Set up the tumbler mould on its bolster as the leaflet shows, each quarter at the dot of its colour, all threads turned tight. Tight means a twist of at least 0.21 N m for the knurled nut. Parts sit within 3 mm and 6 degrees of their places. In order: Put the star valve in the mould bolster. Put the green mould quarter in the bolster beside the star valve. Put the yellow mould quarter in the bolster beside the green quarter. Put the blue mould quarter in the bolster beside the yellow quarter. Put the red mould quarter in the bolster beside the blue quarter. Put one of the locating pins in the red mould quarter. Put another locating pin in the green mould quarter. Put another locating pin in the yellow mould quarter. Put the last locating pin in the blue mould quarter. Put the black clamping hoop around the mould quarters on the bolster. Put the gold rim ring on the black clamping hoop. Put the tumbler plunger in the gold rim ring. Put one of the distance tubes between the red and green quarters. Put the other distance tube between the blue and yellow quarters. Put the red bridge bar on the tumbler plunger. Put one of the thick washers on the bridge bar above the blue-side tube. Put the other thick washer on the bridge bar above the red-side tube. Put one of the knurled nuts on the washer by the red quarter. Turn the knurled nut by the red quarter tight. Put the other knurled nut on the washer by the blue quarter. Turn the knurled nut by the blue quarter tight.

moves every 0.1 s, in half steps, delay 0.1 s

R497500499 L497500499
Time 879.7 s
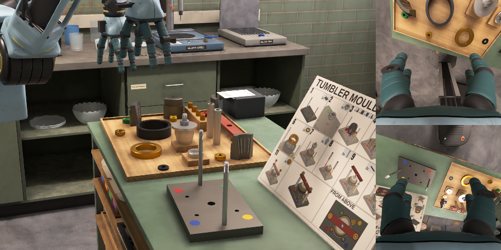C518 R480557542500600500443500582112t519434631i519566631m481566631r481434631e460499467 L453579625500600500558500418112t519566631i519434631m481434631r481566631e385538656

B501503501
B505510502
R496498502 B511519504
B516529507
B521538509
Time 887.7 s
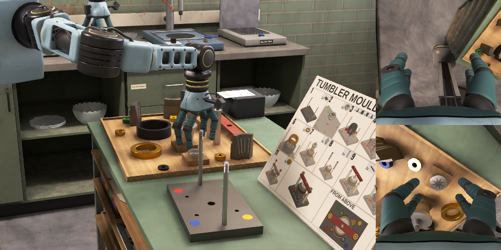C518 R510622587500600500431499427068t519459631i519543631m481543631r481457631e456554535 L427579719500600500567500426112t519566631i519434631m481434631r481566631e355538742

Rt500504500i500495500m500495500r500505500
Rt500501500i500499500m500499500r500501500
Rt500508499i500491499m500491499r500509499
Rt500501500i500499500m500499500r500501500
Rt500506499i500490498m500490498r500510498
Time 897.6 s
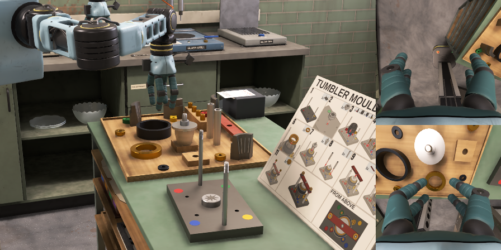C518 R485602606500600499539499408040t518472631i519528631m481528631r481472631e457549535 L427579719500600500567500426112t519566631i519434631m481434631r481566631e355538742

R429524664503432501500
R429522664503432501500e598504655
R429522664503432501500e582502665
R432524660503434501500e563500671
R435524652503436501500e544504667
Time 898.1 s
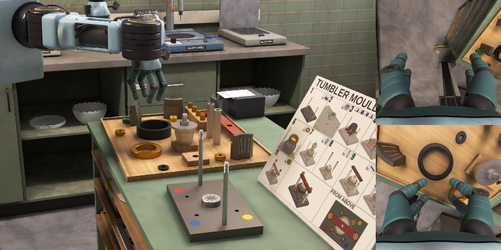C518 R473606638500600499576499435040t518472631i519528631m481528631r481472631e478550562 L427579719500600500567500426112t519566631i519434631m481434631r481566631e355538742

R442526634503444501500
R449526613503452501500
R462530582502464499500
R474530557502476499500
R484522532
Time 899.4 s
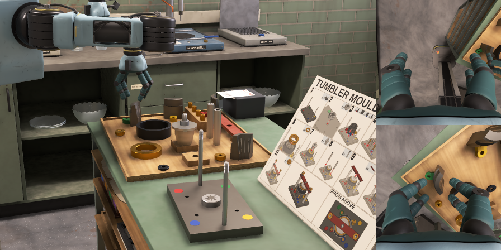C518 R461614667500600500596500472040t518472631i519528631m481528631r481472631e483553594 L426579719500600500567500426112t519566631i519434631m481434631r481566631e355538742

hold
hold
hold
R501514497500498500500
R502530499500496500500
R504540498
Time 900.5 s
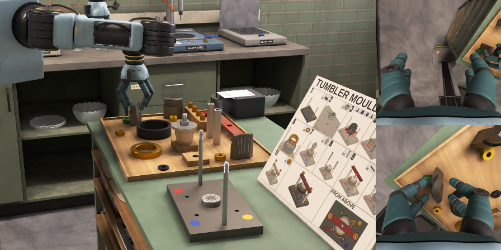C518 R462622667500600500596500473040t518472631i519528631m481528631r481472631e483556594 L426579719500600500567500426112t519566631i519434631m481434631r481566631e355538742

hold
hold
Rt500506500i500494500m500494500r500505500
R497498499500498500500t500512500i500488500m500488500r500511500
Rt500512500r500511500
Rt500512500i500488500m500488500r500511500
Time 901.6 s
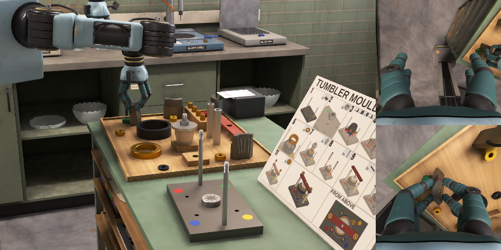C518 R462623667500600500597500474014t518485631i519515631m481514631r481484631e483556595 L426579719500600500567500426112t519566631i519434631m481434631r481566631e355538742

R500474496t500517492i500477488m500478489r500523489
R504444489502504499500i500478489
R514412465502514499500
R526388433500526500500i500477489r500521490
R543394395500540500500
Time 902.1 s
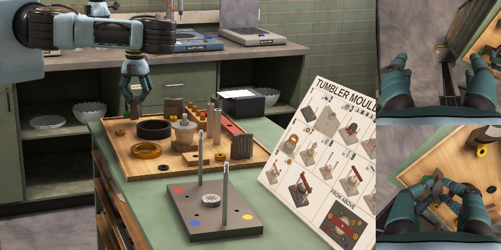C518 R463615665500600500596500470011t519487630i519514631m481513630r481486630e483554592 L427579719500600500567500426112t519566631i519434631m481434631r481566631e355538742

R555410368500550500500
R563430348498558501500
R568442340498560501500
R568448340498562501500
R567450338498564501500
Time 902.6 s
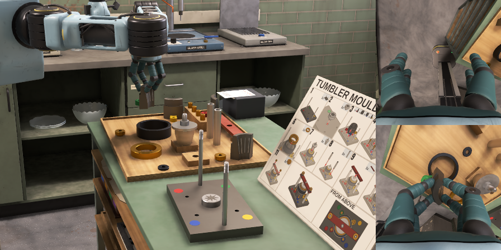C518 R475600639500600501580501440011t519487630i519514631m481513630r481486630e479549565 L427579719500600500567500426112t519566631i519434631m481434631r481566631e355538742

R567450338498564501500
R567450338498564501500
R567450338497562499500
R569450337497562499500e413512424 Le502498499
R569450337497564499500
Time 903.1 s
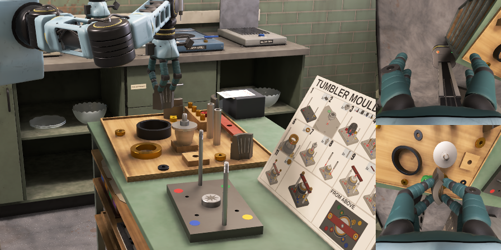C518 R489591607500600501548501412011t519487630i519514631m481513630r481486630e461549539 L427579719500600500567500426112t519566631i519434631m481434631r481566631e355538742

R567450338498564501500
R567450338498564501500
R566450336498564501500e452488474 Le502498499
R566450336497564499500e460466481
R566450336497562499500e470446488
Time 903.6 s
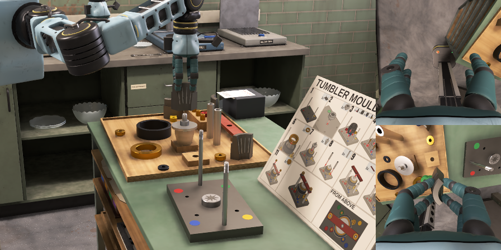C518 R503582576499600501507501400011t519487630i519514631m481513630r481486630e448550529 L427579719500600500567500426112t519566631i519434631m481434631r481566631e354537742

R567448338497562499500e480434496
R567448338499562498500e494432505
R568464340498562496500e510444513
R566490345496560497500t500515494i500477488
R553546373496550497500
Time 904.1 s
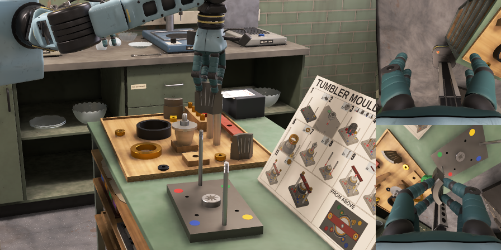C518 R515575547499600502470501405011t519487630i519514631m481513630r481486630e444539528 L427579719500600500567500426112t519566631i519434631m481434631r481566631e354537742

R537600410496536497500
R517638448
R505652473496510497500
R497642488
R494624496
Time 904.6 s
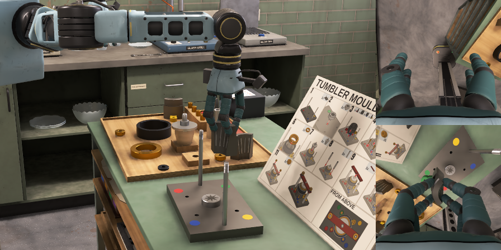C518 R524596530500600501448500415011t519487631i519514631m481513630r481486630e447539530 L427579719500600500567500426112t519566631i519434631m481434631r481566631e354537742

R493596499
R496570500
R496540500
hold
hold
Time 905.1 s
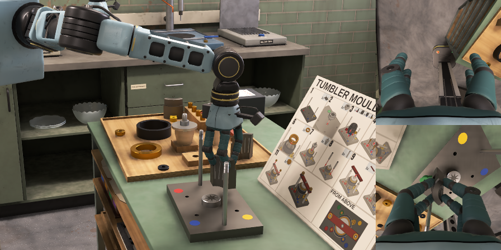C518 R524614530500600500448500415011t519487631i519514631m481513630r481486630e448541530 L427579719500600500567500426112t519566631i519434631m481434631r481566631e354537742

hold
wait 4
R495492503
hold
hold
hold
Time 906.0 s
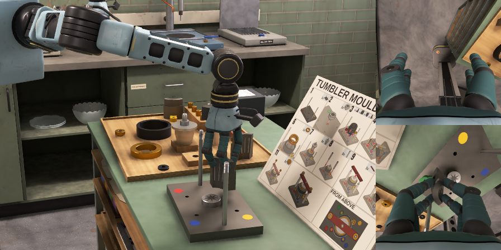C518 R523614530500600500448500415011t519487631i519514631m481513630r481486630e448541530 L427579719500600500567500426112t519566631i519434631m481434631r481566631e354537742

R492500497
R488506493498498501500
R486512489e499506498
R487514491e496510497
R489512492e499508498
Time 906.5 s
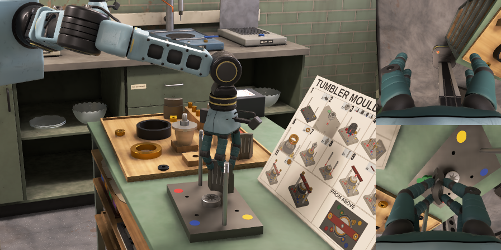C518 R522616528500600499448499414011t519487631i519514631m481513630r481486630e448541530 L427579719500600500567500426112t519566631i519434631m481434631r481566631e354537742

R490512494 Le504506500
R493508494i501476488m501479490r501521490
R494506496
R495502498
hold
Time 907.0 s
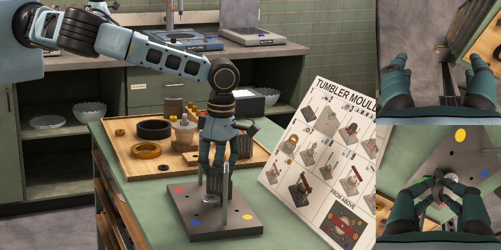C518 R521619527499600499448499414011t519487631i519514631m481513630r481486630e447542530 L427579719500600500567500426112t519566631i519434631m481434631r481566631e354538742

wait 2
R496494500
hold
Ri501476488m501479490r501521490
Ri501476488m501479490r501521490
R496496502t499511496i501482491m501484493r501516493
Rt500504499i500494498m500494498r500506498
R496492502t500499500i500501500m500501500r500499500
R496470500t500497500i500503500m500503500r500497500
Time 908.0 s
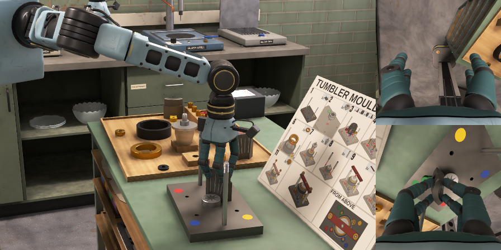C518 R521620527500600499448499414013t519486631i519515631m481513631r481485631e448542530 L427579719500600500567500426112t519566631i519434631m481434631r481566631e354538742

R496442502t500495500i500505500m500505500r500495500
R496404511500498500500t500486500i500513500m500514500r500486500
R496378529500496500500i500511500m500512500
R496370562500494500500t500492500r500492500
R494380596500490500500m500504500e501492502
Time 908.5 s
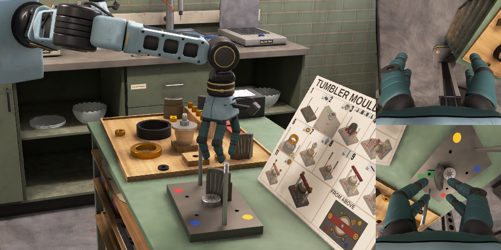C518 R521605529500600499449499414037t519473631i519526631m481525631r481473631e445539529 L426579719500600500567500426112t519566631i519434631m481434631r481566631e355538742

R493408630500488500500
R491440655500484500500
R491472668501484502500
R490496675501482502500
R488512676503482501500
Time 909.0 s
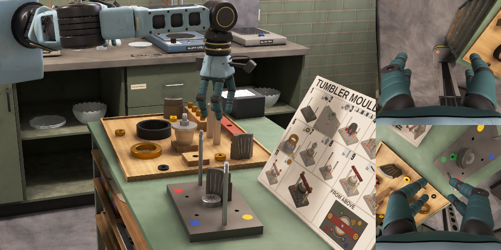C518 R521591552500600498456499410040t519472631i519528631m481527631r481472631e447539530 L426579719500600500567500426112t519566631i519434631m481434631r481566631e355538742

R486520677503482501500
R484524676503482501500
R479526676502482499500
R474526674502482499500
R469526674502482499500
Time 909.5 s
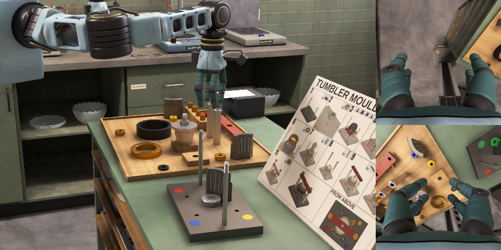C518 R519595590500600498468498405040t519472631i519528631m481527631r481472631e460545538 L427579719500600500567500426112t519566631i519434631m481434631r481566631e355538742

R464526672503482501500
R461528671503482501500e569548598
R456526669504482498500e561544606
R453526668502482499500e554540614
R446524667502482499500e546544624
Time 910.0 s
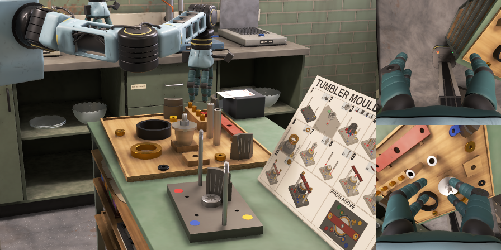C518 R512601624500600499480499402040t519472631i519528631m481527631r481472631e474555555 L427579719500600500567500426112t519566631i519434631m481434631r481566631e355538742

R444526666502482499500e537540631
R441528665502484499500
R439528662502484499500
R439528657502484499500
R442530649502484499500
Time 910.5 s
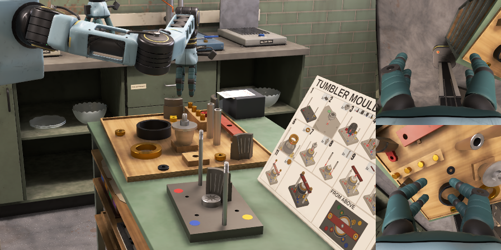C518 R503606653500600499490499400040t519472631i519528631m481527631r481472631e482562581 L427579719500600500567500426112t519566631i519434631m481434631r481566631e355538742

R448530633504486498500
R456530612504488498500
R467528584504490498500
R476526558
R487520533502496499500
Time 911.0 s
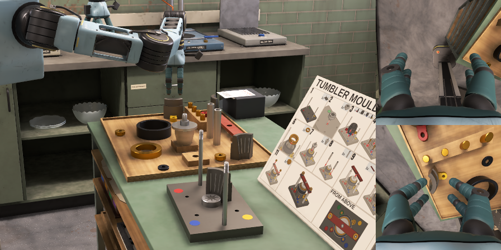C518 R493612680500600500500500400040t519472631i519528631m481527631r481472631e480566603 L426579719500600500567500426112t519566631i519434631m481434631r481566631e355538742

hold
hold
hold
hold
hold
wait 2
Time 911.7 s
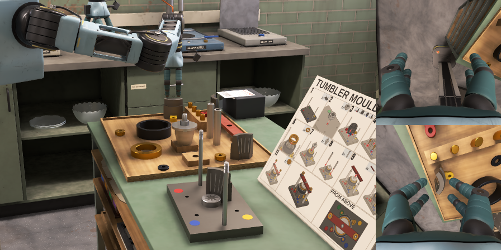C518 R492614683500600500502500400040t519472631i519528631m481527631r481472631e479567607 L426579719500600500567500426112t519566631i519434631m481434631r481566631e355538742

R500500496
hold
R500500496
hold
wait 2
R498514496
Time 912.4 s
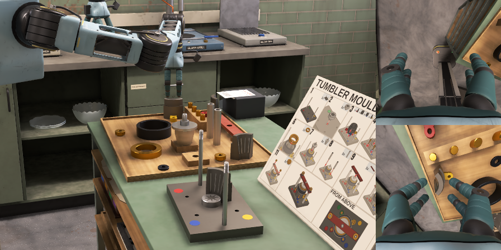C518 R493614683500600500502500400040t519472631i519528631m481527631r481472631e479567607 L426579719500600500567500426112t519566631i519434631m481434631r481566631e355538742

R497528495
R497540495
R496542497
R496534497500502500500
R497522499
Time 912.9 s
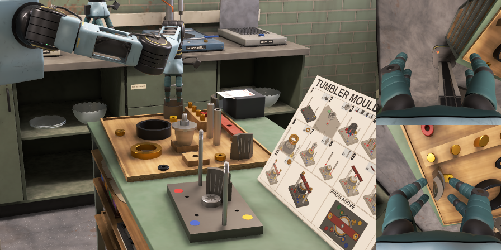C518 R492620682500600500502500400040t519472631i519528631m481527631r481472631e479569606 L426579719500600500567500426112t519566631i519434631m481434631r481566631e355538742

hold
R499504498500500500500
hold
hold
hold
Rt500512500i500488500m500488500r500511500
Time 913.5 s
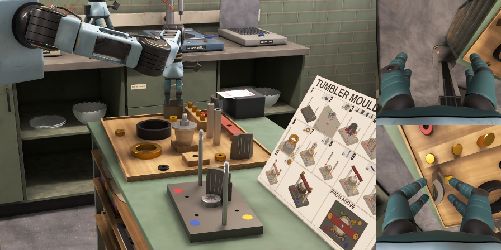C518 R493623682500600500501500400040t519472631i519528631m481527631r481472631e478570606 L426579719500600500567500426112t519566631i519434631m481434631r481566631e355538742

R497498499r500512500
Rt500513500i500488500m500488500r500512500
Rt500506500i500493500m500495500r500511500
Rt500506500i500495500m500495500r500505500
Rt500502500i500499500m500497500r500501500
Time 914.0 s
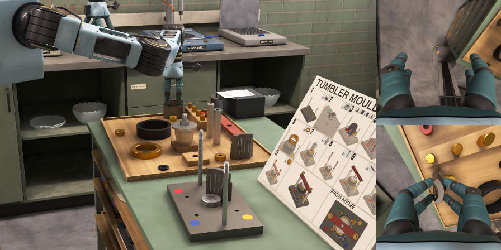C518 R492623682500600500501500400015t519485632i519516631m481516631r481485631e478570607 L426579719500600500567500426112t519566631i519434631m481434631r481566631e355538742

Rt500507497i500490496m500490496r500507497
Rt500512494i500480491m500481491r500517492
R498496501t500516492i500474487m500475487r500523488
R498474501t500514493
R498444501
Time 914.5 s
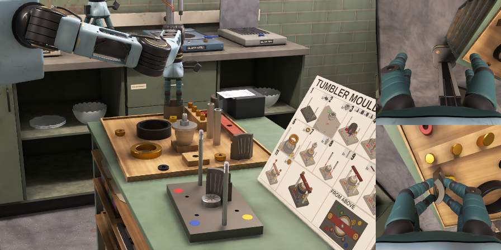C518 R493623682500600500501500400011t518488630i519515631m481514631r481486630e478570606 L427579719500600500567500426112t519566631i519434631m481434631r481566631e355538742

R498400496
R499362489
R508346465500496500500
R518352436500490500500e521426457
R535384397500482500500e523428414
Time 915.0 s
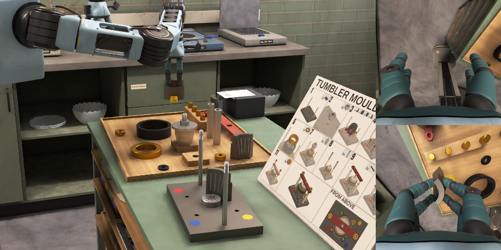C518 R493602680500600501502501400011t518488630i519514631m481514631r481486630e480563606 L426579719500600500567500426112t519566631i519434631m481434631r481566631e355538742

R545420366498476501500e518444383
R553450345498472501500e507468366
R555470335498472501500e496480360
R555480332498470501500
R555484332498470501500
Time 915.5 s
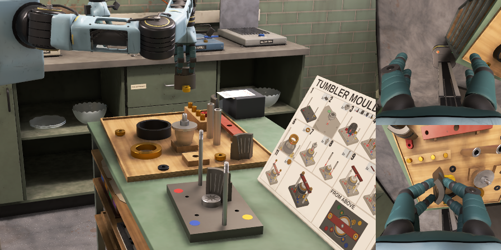C518 R503590654500600501518501402011t518488630i519514631m481514631r481486630e483553584 L427579719500600500567500426112t519566631i519434631m481434631r481566631e355538742

R553484331498470501500
R550484330498470501500
R547484329497470499500
R544484326497470499500
R539484326497470499500
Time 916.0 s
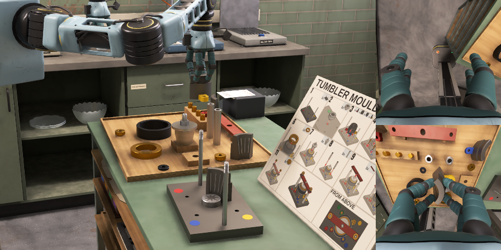C518 R514588621500600501538501407011t518488630i519514631m481514631r481486630e476551559 L427579719500600500567500426112t519566631i519434631m481434631r481566631e355538742

R535484326499470498500
R531482326499470498500
R526482326499470498500
R522482326498470501500
R519484325498470501500
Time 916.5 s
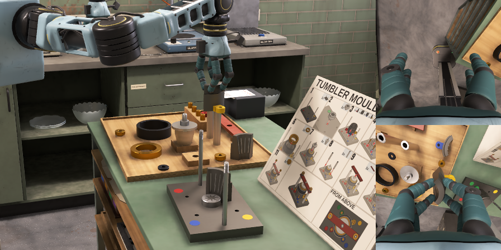C518 R521586587500600501556501417011t518488630i519514631m481514631r481486630e464548541 L427579719500600500567500426112t519566631i519434631m481434631r481566631e355538742

R514484325497470499500
R512484324497472499500
R507484324497472499500
R506482325497472499500
R506484325499470498500
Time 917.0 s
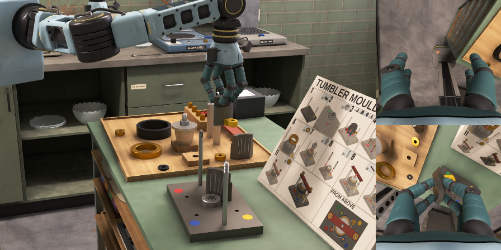C518 R525584553499600501571501430011t518488630i519514631m481514631r481486630e453545533 L427579719500600500567500426112t519566631i519434631m481434631r481566631e355538742

R504490326499470498500
R504518335497472499500t501513494
R502550351497476499500
R501588389497482499500
R499616428497488499500
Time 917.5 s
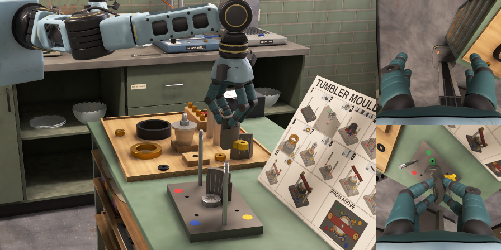C518 R526587521499600502583501444011t519488630i519514631m481514631r481486630e451543532 L427579719500600500567500426112t519566631i519434631m481434631r481566631e355538742

R496622464
R495612485
R494588496
R496566500
R496538500
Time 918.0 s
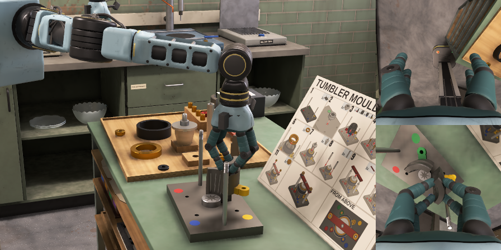C518 R527610514499600501585501447011t519488630i519514631m481514631r481486630e452546532 L427579719500600500567500426112t519566631i519434631m481434631r481566631e354538742

R496516500
hold
hold
hold
hold
Rt500512495i499475487
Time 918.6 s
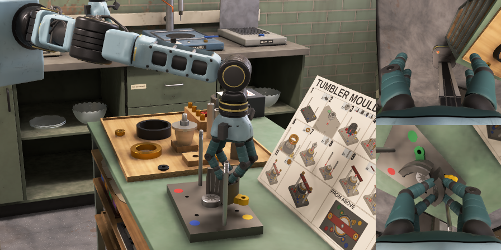C518 R527614514499600500585501447011t519488630i519514631m481514631r481486630e453546532 L427579719500600500567500426112t519566631i519434631m481434631r481566631e354538742

R495492503
R494490505
hold
R495492503
hold
hold
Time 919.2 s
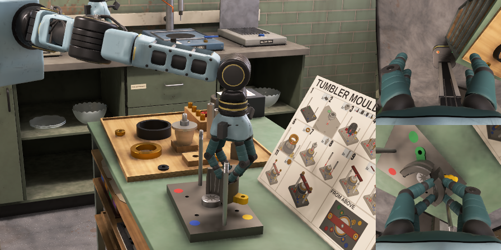C518 R526614514500600500585501447011t518488630i519514631m481514630r481486630e452546532 L427579719500600500567500426112t519566631i519434631m481434631r481566631e354538742

R492500506
R485506511e489506492
R482512513
R481514511
R484514508
R487514506
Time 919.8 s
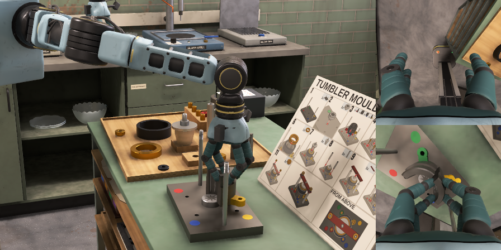C518 R525616516500600500585500447011t518488630i519514631m481514631r481486630e450547531 L427579719500600500567500426112t519566631i519434631m481434631r481566631e354538742

R491508504
R493506503
R493502503
hold
hold
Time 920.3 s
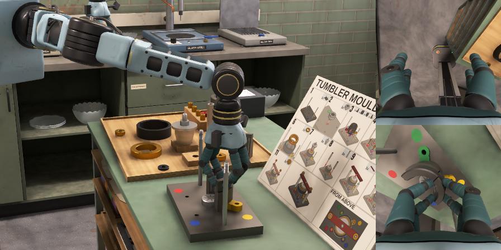C518 R523619517499600500585501447011t518487631i519514631m481514630r481486630e450547530 L427579719500600500567500426112t519566631i519434631m481434631r481566631e354538742

hold
R495498503500498500500t501510496i499481491m499482492r499516493
R496494502t500503499i500493498m500494498r500506498
R496472502t500499500i500501500m500501500r500499500
R496444506502502499500t500497500i500503500m500503500r500497500
R502412528502508499500t500495500i500505500m500505500r500495500
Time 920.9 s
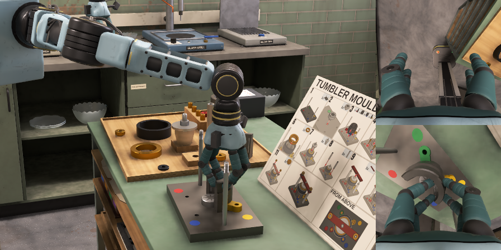C518 R523619517499600500585501448013t518486631i519515631m481515631r481486631e450547530 L427579719500600500567500426112t519566631i519434631m481434631r481566631e354538742

R509398556500516500500t500486500i500514499m500514499r500487500
R519416595500524500500i500511500m500512500
R530446629498534501500r500491500
R535476654500540500500m500503500
R539494665500544500500
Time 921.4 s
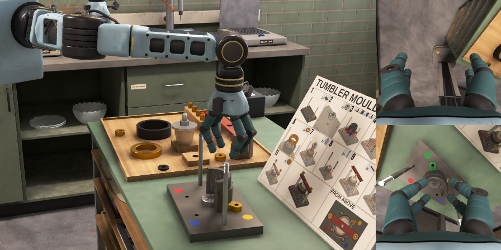C518 R526603529500600501579500439038t518473631i519527631m481527631r481474631e450544530 L426579719500600500567500426112t519566631i519434631m481434631r481566631e355538742

R538504668500544500500
R536506669500544500500
R536508669500544500500
R536508669501544497500
R536512664501542497500
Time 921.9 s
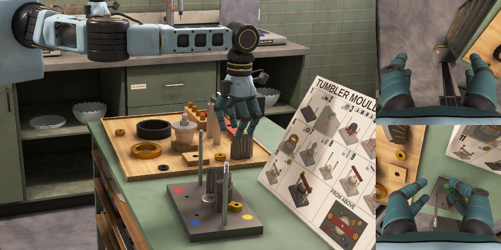C518 R534604561499600500558500418039t518472631i519527631m481528631r481472631e461547539 L427579719500600500567500426112t519566631i519434631m481434631r481566631e355538742

R533516655501540497500
R528528633500536500500e559524583
R522538607500528500500
R514544571500518500500
R506544541501510497500
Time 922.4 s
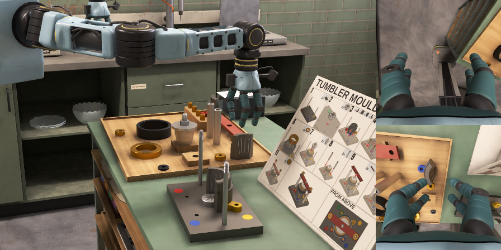C518 R541608590499600500534500406040t518472631i519527631m481528631r481472631e474553554 L427579719500600500567500426112t519566631i519434631m481434631r481566631e355538742

R500532520
hold
hold
hold
hold
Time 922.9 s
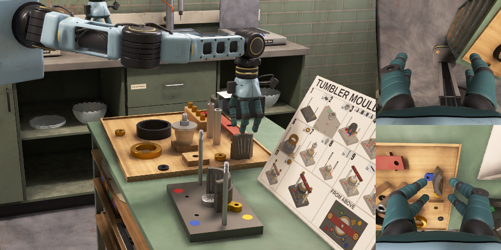C518 R543614595500600500530500405040t518472631i519527631m481528631r481472631e475555558 L427579719500600500567500426112t519566631i519434631m481434631r481566631e355538742

R496512500
R493528499500498500500
R493540499
R495542498
R495532498
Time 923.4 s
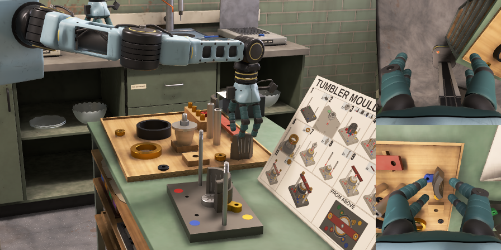C518 R542619595500600500531500405040t518472631i519527631m481528631r481472631e475555558 L427579719500600500567500426112t519566631i519434631m481434631r481566631e355538742

R497520499
R496510500
hold
hold
R497498499
